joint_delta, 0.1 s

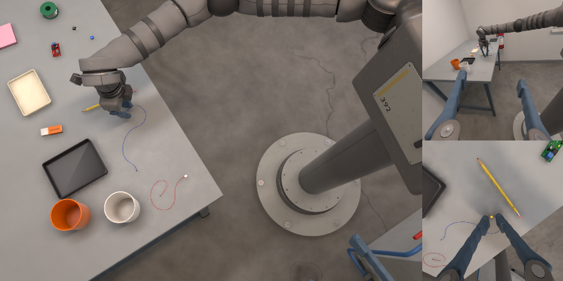R joints 75 36 -74 57 -139 108 11, 671 -350 33, 1 0 -100, -44 -90 0, 16. L joints 7 32 31 141 -110 110 -73, 358 207 280, 36 -88 -32, -92 -27 -27, 124. Camera 563 75 1000, -9 -25 -96, -93 35 0

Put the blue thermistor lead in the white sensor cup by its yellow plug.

R502495498487501502495500 L500500500500500500499500
